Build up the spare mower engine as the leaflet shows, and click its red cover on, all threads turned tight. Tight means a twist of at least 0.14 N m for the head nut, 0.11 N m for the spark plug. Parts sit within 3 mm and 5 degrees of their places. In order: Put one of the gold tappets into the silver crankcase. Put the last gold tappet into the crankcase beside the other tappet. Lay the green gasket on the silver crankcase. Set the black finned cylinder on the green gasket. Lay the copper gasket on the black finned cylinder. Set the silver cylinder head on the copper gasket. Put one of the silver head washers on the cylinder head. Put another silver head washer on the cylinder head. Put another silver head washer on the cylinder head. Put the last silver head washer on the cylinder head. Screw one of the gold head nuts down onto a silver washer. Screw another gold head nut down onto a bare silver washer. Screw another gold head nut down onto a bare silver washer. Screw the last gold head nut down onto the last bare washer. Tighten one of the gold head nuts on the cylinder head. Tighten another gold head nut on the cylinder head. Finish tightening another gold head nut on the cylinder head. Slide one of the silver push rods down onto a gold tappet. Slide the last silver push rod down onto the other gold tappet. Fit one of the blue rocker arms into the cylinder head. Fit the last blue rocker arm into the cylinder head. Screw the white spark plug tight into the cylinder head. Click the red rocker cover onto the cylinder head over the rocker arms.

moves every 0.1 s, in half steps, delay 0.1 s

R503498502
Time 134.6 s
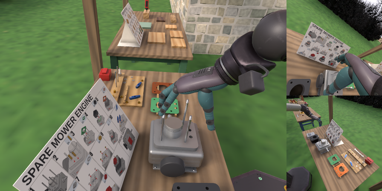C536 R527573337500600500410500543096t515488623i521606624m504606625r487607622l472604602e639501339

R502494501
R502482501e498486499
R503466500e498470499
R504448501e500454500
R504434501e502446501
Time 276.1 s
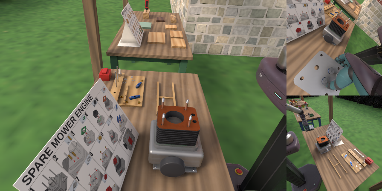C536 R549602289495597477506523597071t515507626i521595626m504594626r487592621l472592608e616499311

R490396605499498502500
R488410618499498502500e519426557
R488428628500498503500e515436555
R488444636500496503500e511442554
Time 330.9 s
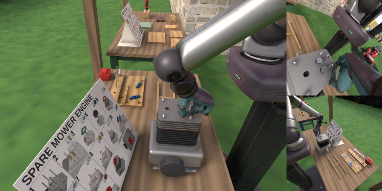C536 R541599368500600500590500544003t519533607i519558607m507545563r490543556l478542551e583490347

R503516502
R502514501
R502510501t500506496
hold
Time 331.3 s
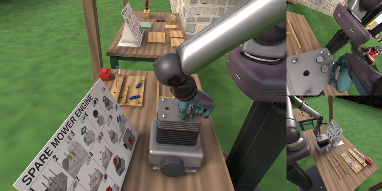C536 R541602368500600500590500544003t520532608i519557607m507545563r490543556l478542551e582491346

hold
hold
Rt500505497i501496498
Rt500502499i500499499
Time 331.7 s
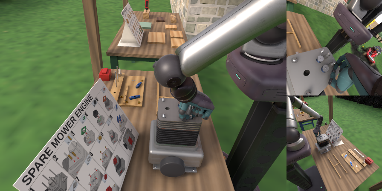C536 R541602368500600500590500544003t520533607i519558607m507545563r490543556l478542551e582492346

Rt500499500i500501500
Rt500496501i499503500
Rt500494500i499505500
Rt499497500i499505500m500499504r500498502l500499501
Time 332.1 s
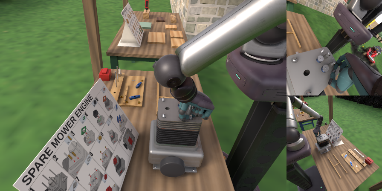C536 R541602368500600500590500544005t519531607i519559607m507545563r490543556l478542551e582492346

Rt499500499i500504500m500500506r500499504l501498505
Rt499501499m500500507l500498504
Rt499501499i500501500m500500506r500499506l501498506
R502490504m500499505
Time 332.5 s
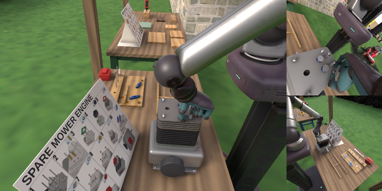C536 R541602368500600500590500544010t519529607i518564607m507544568r490541560l478540554e582492346

R502478504r500499505l501499504
R500456503m500500502r500500502
R502438501r500500502e526468516
R502430501
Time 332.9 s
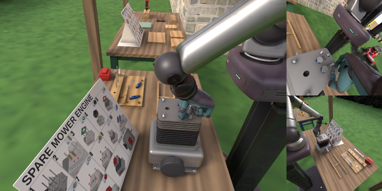C536 R541600368500600500590500544009t518529606i518564607m507543573r490540565l479539559e583490347

R503434502
R503454502
hold
hold
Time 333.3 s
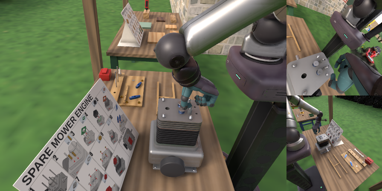C536 R541589368500600500590500544010t518529606i518564607m507544574r490540566l479539559e587484350

hold
R500498503
hold
B496499500
B484495499
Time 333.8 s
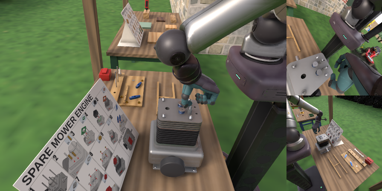C536 R541588368500600500590500544010t518529606i518564607m507544574r490540566l479539559e587484350

B469490498
B458486498
B457485498
B465488498
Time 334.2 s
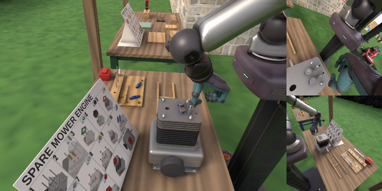C536 R552588371500600500590500543010t518529606i518564607m507544574r490540566l479539559e599483353

B482494499
hold
hold
hold
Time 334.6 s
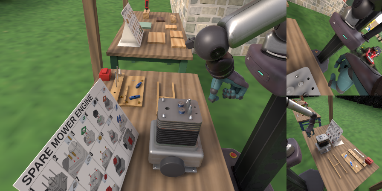C536 R562588374500600500590500543010t518529606i518564607m507544574r490540566l479539559e608484356

hold
hold
hold
hold
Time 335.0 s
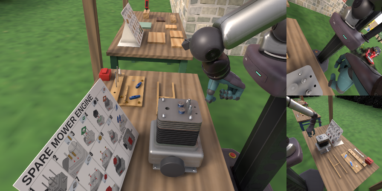C536 R561588374500600500590500543010t518529606i518564607m507544574r490540566l479539559e607484356

hold
R502506528500492500500i500501500
R503514558500484500500
R505528594500474500500
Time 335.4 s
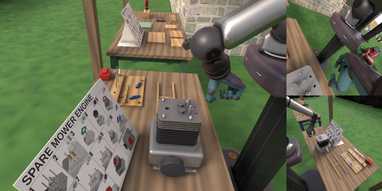C536 R561588375500600500590500544010t518529606i518565607m507544574r490540566l479539559e607484356

R504542616500466500500
R505552628500462500500
R504556633500460500500
R503556634500460500500
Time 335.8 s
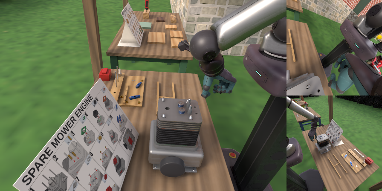C536 R561594391500600500582500558010t518529606i518565607m507544574r490540566l479539559e604484357

R501558635500460500500
R494558633502460501500
R486558632502460501500
R474558631502462501500
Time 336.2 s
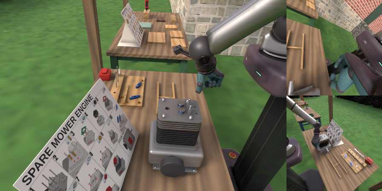C536 R561604412501600499567500574010t518529606i518565607m507544574r490540566l479539559e595488358

R462556630500462500500
R452556628500464500500
R444554625502464501500
R436552619500466503500
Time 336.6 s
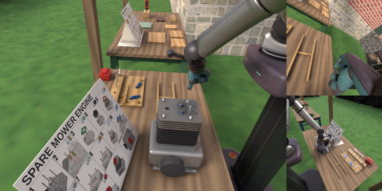C536 R556613432501600499550500586010t518529606i518565607m507544574r490540566l479539559e580495362

R428550616500466503500
R421548613500468503500
R415548611500468503500
R411546609502470501500
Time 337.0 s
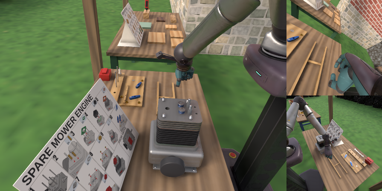C536 R546620449500600500535500594010t518529606i518565607m507544574r490540566l479539559e564503372

R408544606500470500500
R404542601500472500500
R401542599499472502500
R399540598500474503500
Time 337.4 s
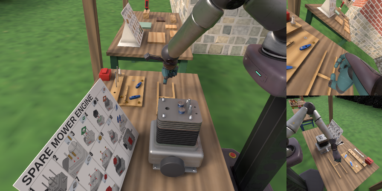C536 R530629468501600500517500599010t518529606i518565607m507544574r490540566l479539559e552511386

R401540596500474503500
R401540596500474503500
R401542596500472503500
R401542596499472502500
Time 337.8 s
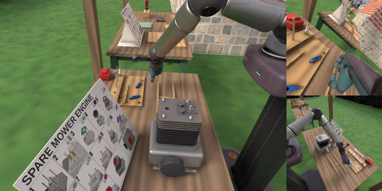C536 R515635481501600500504500600010t518529606i518565607m507544574r490540566l479539559e544519402

R402542595500474500500
R404540591500476500500
R413540583502478501500
R436540560500482503500
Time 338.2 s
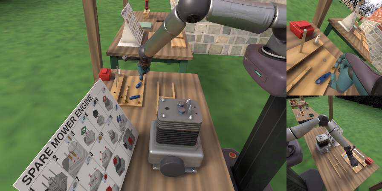C536 R497642498501600499488501599010t518529606i518565607m507544574r490540566l479539559e540529419

R462538537
R483528517
hold
R499504502
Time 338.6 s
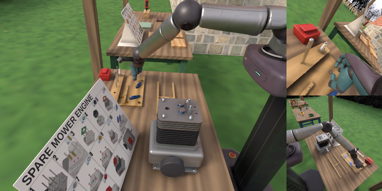C536 R489648506501600500480501598010t518529606i518565607m507544574r490540566l479539559e540538430

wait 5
R501498498
hold
hold
hold
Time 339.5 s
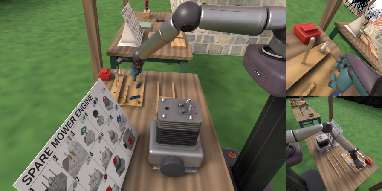C536 R488649506500600500480500598010t518529606i518565607m507544574r490540566l479539559e540539430

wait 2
R503510500500498500500
R503522500
R503526500
R502522501
hold
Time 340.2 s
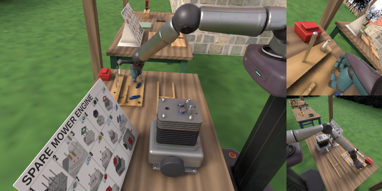C536 R489652506500600500479500598010t518529606i518565607m507544574r490540566l479539559e540541430

hold
hold
Rt500505500i500496501
hold
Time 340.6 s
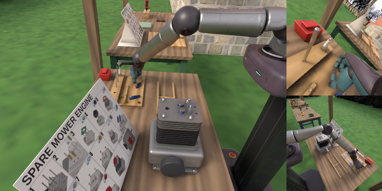C536 R488653506500600500479500598010t518529606i518565607m507544574r490540566l479539559e540542430

Ri500496501
Ri500496500
Ri500496500
Rt500501500i501496500
Rt500498500i500499500
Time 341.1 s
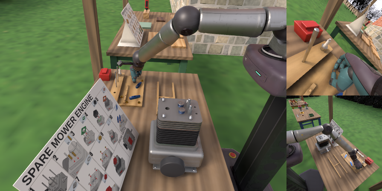C536 R488653507500600500479500598003t518534606i518560607m507544574r490540566l479539559e540542430

Rt500501499i500498499m500500499r500500499l500501499
Rt500504497i500496498m500500497r500500497l500500497
R502502497t500506497i501494498l501500497
Rm500500497r500500497l501500497
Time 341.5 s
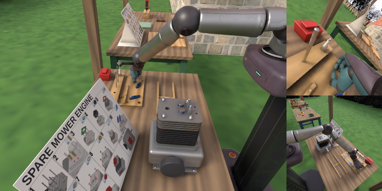C536 R488653507500600500479500598003t518533606i518559607m507544573r490540565l479539558e540542430

R502496497m500500497r500500497l501501497
R502492497m500500497
R504484498m500500497r499500497l500500498
R503478500m500500497r499500497l500500498
